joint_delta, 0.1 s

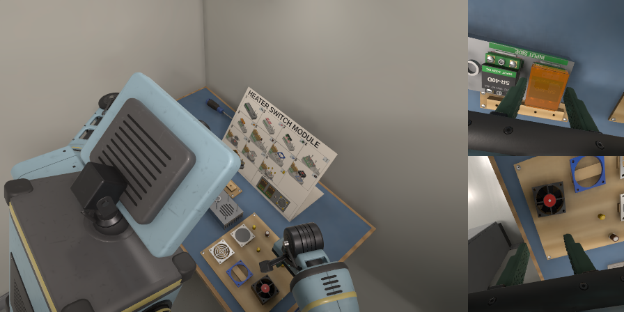R joints 128 59 -96 123 -82 90 -113, 420 -258 124, 1 1 -100, 6 100 1, 52. L joints 108 47 -82 116 86 -95 68, 448 203 66, 0 1 -100, 1 100 1, 55. Torso joints 417. Base. Camera 90 -377 973, 43 48 -76, 77 -64 4

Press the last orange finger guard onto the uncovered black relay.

R500500500501500500501500 L516515515508523482493500 B500500500
